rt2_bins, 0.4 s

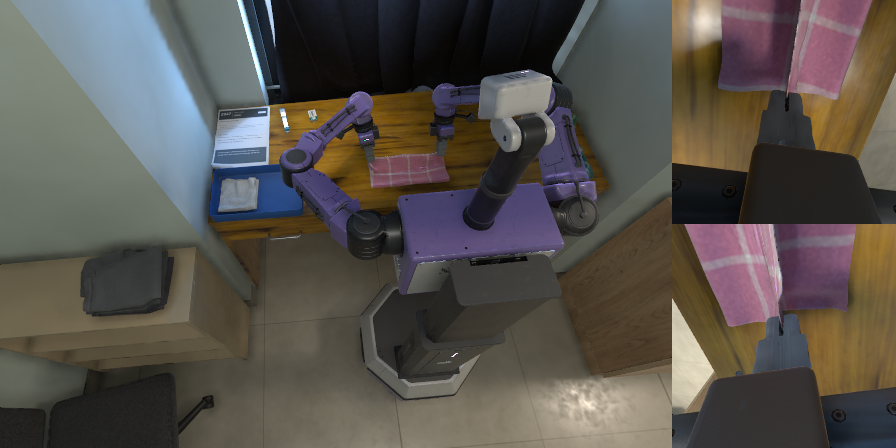R 507 -81 65, -30 -3 -95, 95 0 -30, 2. L 510 171 64, -30 -17 -94, -95 0 31, 2. Base. Camera -342 318 1179, 47 0 -88, -8 -100 -4

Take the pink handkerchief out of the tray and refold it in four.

0 141 127 104 128 137 128 255 141 127 106 127 138 127 255 128 128 128
